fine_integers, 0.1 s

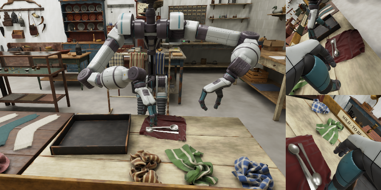R 630 32 901, 0 0 -100, 88 47 0, 119, tips 22 -12 152, 30 127 154, 6 128 155. L 568 372 955, 1 0 -100, -14 99 0, 41, tips 21 -27 153, 29 -89 155, 6 -88 155. Base. Camera 1575 115 1402, -93 -11 -36, -11 99 -2
62981,3214,90071,16104,26964,-78,11900,2167,-1221,15236,2959,12742,15411,590,12836,15474,56753,37167,95453,-2273,31274,64,4055,2133,-2739,15312,2946,-8856,15483,569,-8812,15486,0,0,0

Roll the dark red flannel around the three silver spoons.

63071,3127,89813,15540,27289,-80,10171,2165,-147,15291,2960,11719,15461,591,11760,15468,57256,36366,94975,-2118,31284,59,4066,2133,-2734,15313,2943,-8863,15481,571,-8834,15493,0,8,0
